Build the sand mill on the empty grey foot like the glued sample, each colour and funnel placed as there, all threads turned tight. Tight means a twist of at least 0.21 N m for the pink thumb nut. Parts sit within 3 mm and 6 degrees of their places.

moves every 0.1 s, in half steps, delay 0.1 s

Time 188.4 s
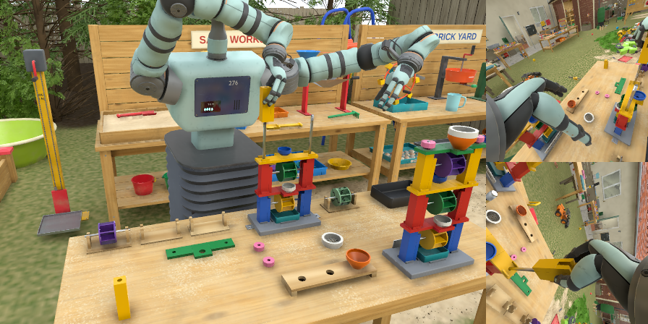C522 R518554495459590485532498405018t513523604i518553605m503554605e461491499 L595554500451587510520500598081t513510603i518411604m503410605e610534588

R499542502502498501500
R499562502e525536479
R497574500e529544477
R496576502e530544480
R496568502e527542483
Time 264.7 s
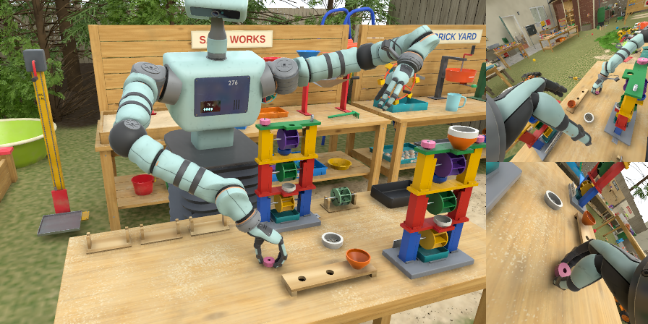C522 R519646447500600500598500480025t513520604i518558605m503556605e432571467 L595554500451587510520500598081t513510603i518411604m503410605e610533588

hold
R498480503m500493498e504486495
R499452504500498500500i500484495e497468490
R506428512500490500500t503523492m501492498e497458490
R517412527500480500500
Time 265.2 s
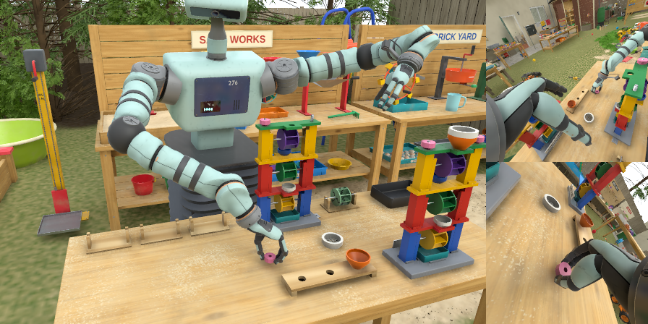C522 R520642447500600500598500480021t512523604i517557605m503557605e431567466 L595554500451587510520500598081t513510603i518411604m503410605e610533588

R526406539500472500500t503525491i499483494m501492497
R534408548500466500500
R536410549500464500500
R536412549502464501500
R536412549502462501500
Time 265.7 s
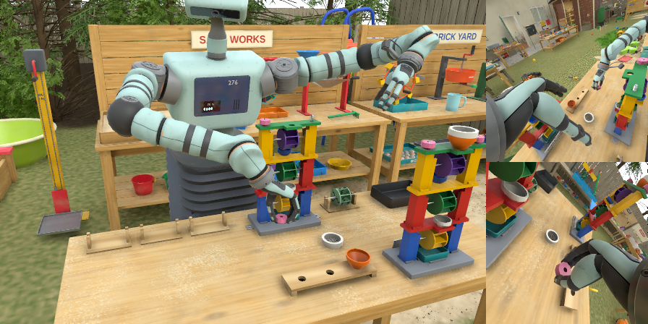C522 R528617458500600499600500507021t512523604i518557605m504556605e434555464 L595554500451587510520500598081t513510603i518411604m503410605e610533588

R536410549501462498500
R536410549501464498500
R536410549500464500500
R534412548500464500500
R534412548500464500500e559462518
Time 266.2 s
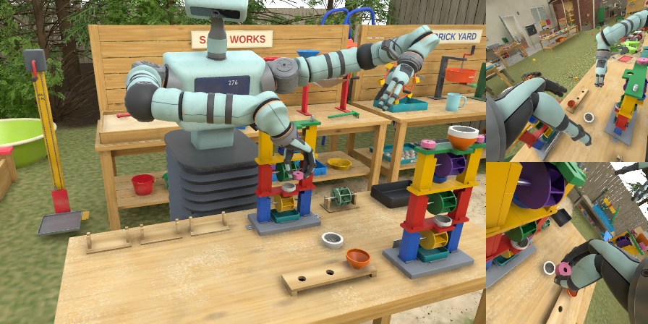C522 R538593471500600499591500542021t512523604i518557605m504556605e446547466 L595554500451587510520500598081t513510603i518411604m503410605e610533588

R536412546500464500500e564458525
R536412549500464500500
R535410550501464498500
R533412554501464498500e574478544
R527420562500466500500e572488548
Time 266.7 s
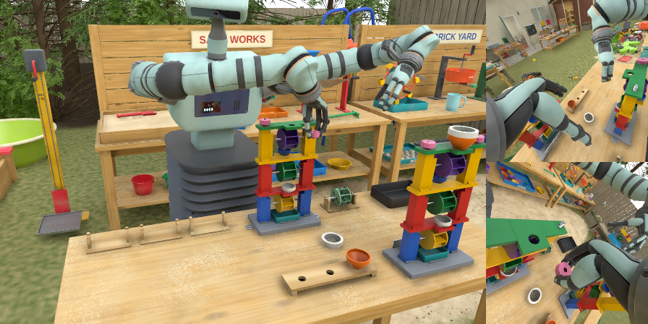C522 R549569484500600500571500571021t512523604i518557605m504556605e463536473 L595554500451587510520500598081t513510603i518411604m503410605e610534588

R518430573500466500500e566482549
R505456578500472500500e534484532
R484494575500484500500
R476518557500494500500
R483524527
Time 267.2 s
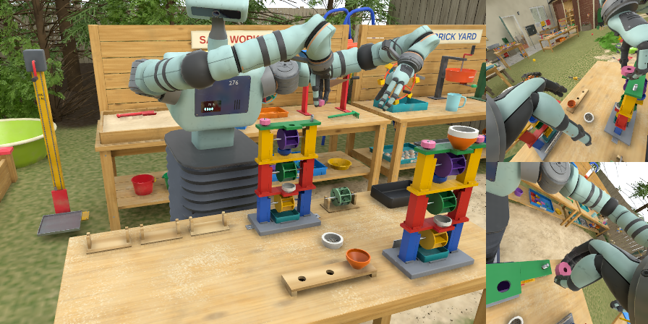C522 R553556504500600500549500587021t512523604i518557605m504556605e474532481 L595554500451587510520500598081t513510603i518411604m503410605e610533588

R494518508
R499508502500500500500
hold
hold
hold
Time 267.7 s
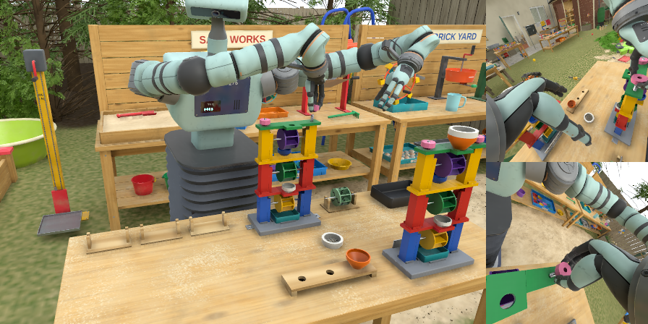C522 R551560507500600500548500588021t512523604i518557605m504556605e472535480 L595554500451587510520500598081t513510603i518411604m503410605e610533588

hold
hold
hold
hold
R494502501
R492508497
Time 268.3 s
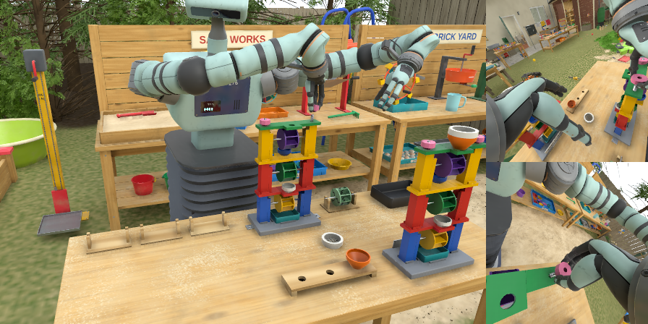C522 R551560507500600500548500587021t512523604i518557605m504556605e472535479 L595554500451587510520500598081t513510603i518411604m503410605e610533588

R494506498
R496504499
R496508502
R496510502
R497508500t504525491m500492497
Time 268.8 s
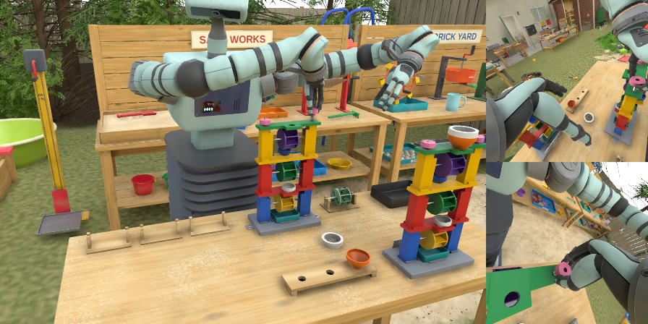C522 R551563506500600500548500587021t512523604i518557605m504556605e472537479 L595554500451587510520500598081t513510603i518411604m503410605e610533588

R497508500
hold
hold
R497494500
R497482500
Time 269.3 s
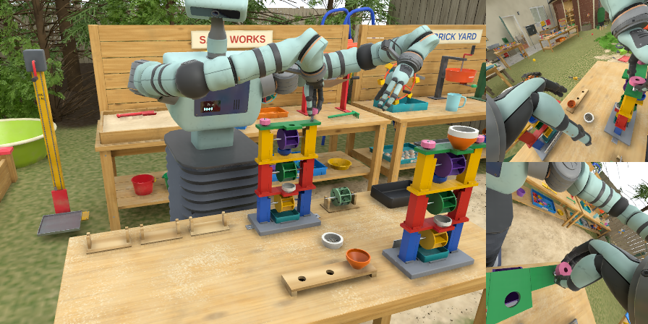C522 R551563506501600500548500587021t512523604i517556605m503556604e472537479 L595554500451587510520500598081t513510603i518411604m503410605e610534588

R497482500
R496488502
hold
hold
hold
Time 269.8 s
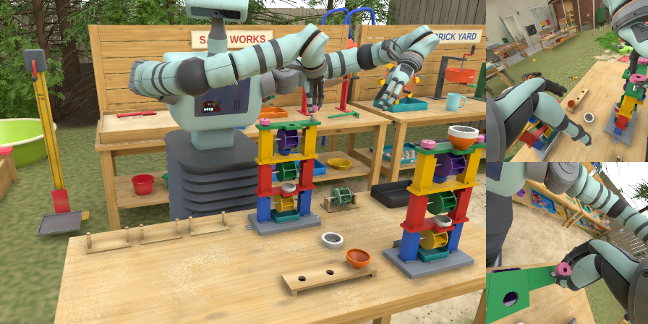C522 R551561506500600500548500588021t513522604i517556605m503556604e472536479 L595554500451587510520500598081t513510603i518411604m503410605e610533588

R498500503504500501500
R499504504508500503500
R498504503505500504500
R498504503
R496506502
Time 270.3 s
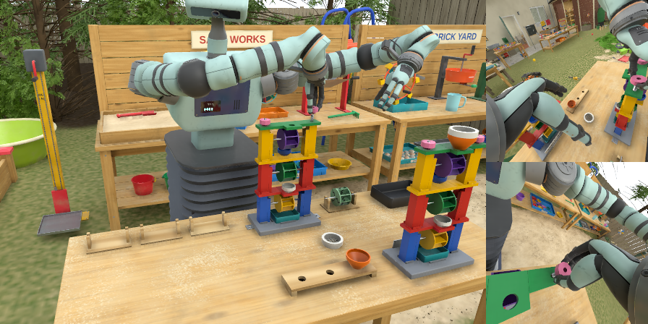C522 R551562507498600503548498587021t513522604i517556605m503556604e472537479 L595554500451587510520500598081t513510603i518411604m503410605e610533588

R496510502
R497508500
hold
hold
hold
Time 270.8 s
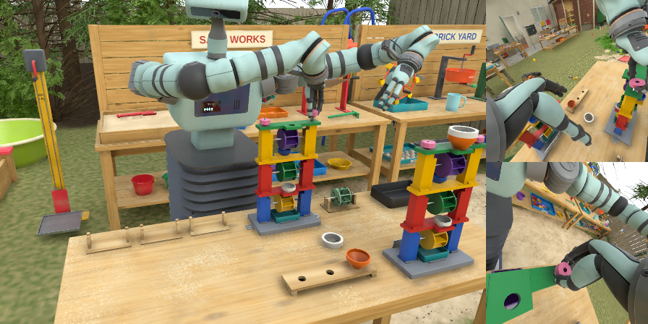C522 R551564507498600503548498587021t513522604i517556605m503556604e472538479 L595554500451587510520500598081t513510603i518411604m503410605e610533588

R496502502498500499500
R496508502497500498500
R497510500497500498500
R497508500497506498500
R496504502498540499500
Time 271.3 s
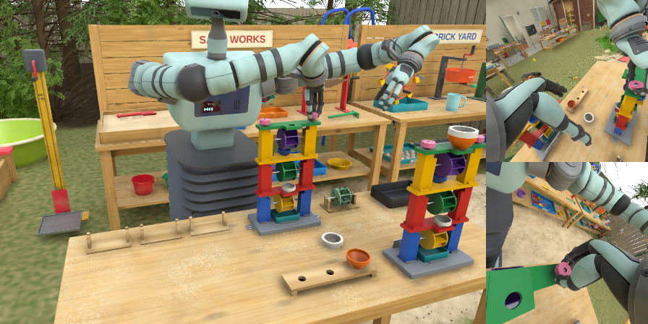C522 R551566507499600501549499587021t513522604i517556605m503555604e472539479 L595554500451587510520500598081t513510603i518411604m503410605e610533588

R497502500498576499500
R497502500498592499500t502525490
R497502500500596500500
R499502502500596500500
R499502502500596500500e490402527 Le501502496
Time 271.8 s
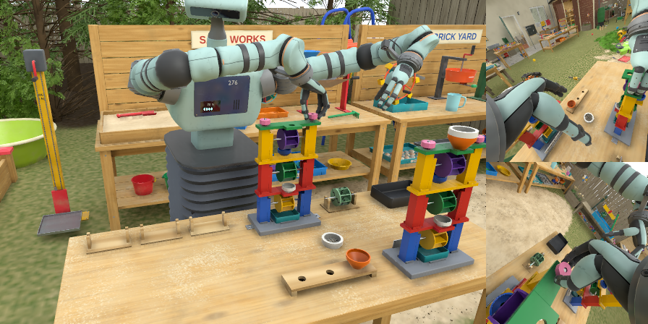C522 R551566507500600500595500531021t512523604i518556605m503556604e461530474 L594554500451587510520500598081t513510603i518411604m503410605e610533588

R499502502501596498500
R499502502500596500500
R497502500500596500500
R498502499498596499500
R498502499497598500500
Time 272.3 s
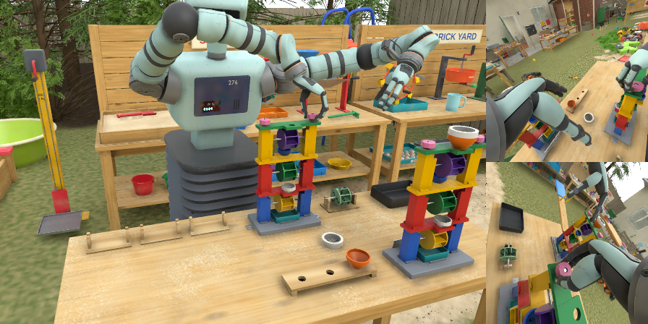C522 R551566507500600501583500445021t511523604i518556604m503556604e464505487 L595554500451587510520500598081t513510603i518411604m503410605e610533588

R498500499497592500500
R498500499498556499500
R498500499498520499500
R497500498500504500500
Rt506526490i499485495
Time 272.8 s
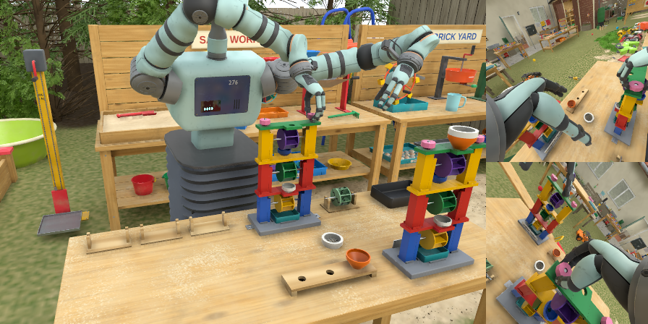C522 R551566507501600500544499410021t511522604i518556604m503556604e474496506 L595554500451587510520500598081t513510603i518411604m503410605e610534588

Rt504520494i500488497m500495498
Rt501507498i500496499m500498499
Rt499500500i500501500m500501500
Rt499499500m500501500
R497500500t499499500i500502500m500502500
Rt499499500i500502500m500503500
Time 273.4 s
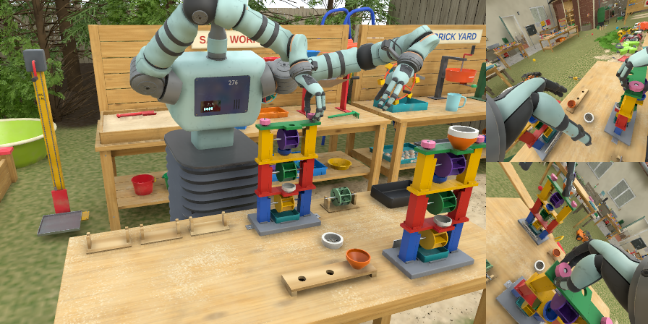C522 R551566507500600500544500410025t511520604i518557605m503556604e474496506 L595554500451587510520500598081t513510603i518411604m503410605e610534588

Rt500494499i500506500m500506500
Rt501491500i500508501m500508501
Rt502493500
Rt502497500
Rt501500500i500501500m500502500
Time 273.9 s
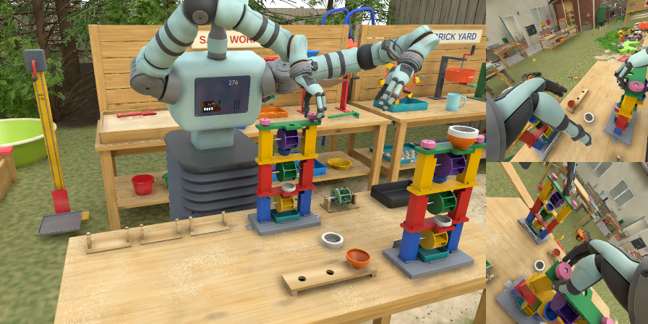C522 R551567507500600500544500410040t512512604i518565605m503565605e474496506 L595554500451587510520500598081t513510603i518411604m503410605e610533588

hold
hold
Re504520481
Re506538462
R497498500e506546455
R499498494e507542463
